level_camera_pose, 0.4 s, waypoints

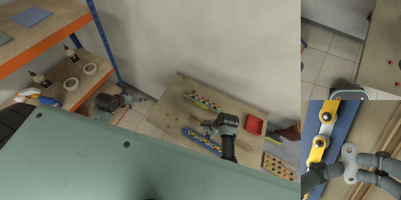R 372 759 158, 1 100 0, 9 0 100, 13, tips 0 -16 130, 12 14 130, -12 14 131. L -97 592 323, 34 78 52, 93 -20 -30, 126, tips 0 75 145, 12 -74 147, -12 -74 147. Base. Camera 1687, 0 89 46, 100 0 0
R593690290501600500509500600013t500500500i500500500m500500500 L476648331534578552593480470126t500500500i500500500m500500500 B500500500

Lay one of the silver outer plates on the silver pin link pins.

R591692284501600500540500592000t500506497i500495498m500495498 L476648331534578553593480470126
